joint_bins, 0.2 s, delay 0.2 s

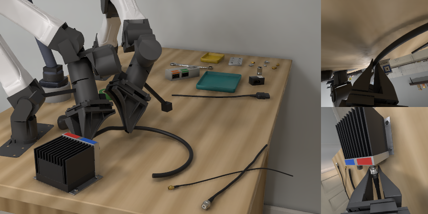R joints 12 -30 153 38 119 -59, 249 -380 49, 37 -43 -83, -81 28 -51, 20. L joints 59 47 68 29 58 -68, 315 -234 31, -20 -70 -69, 72 -58 38, 9. Camera 636 -1279 510, -21 91 -36, 97 23 1

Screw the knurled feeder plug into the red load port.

131 125 132 123 132 129 30 128 128 128 128 128 128 18
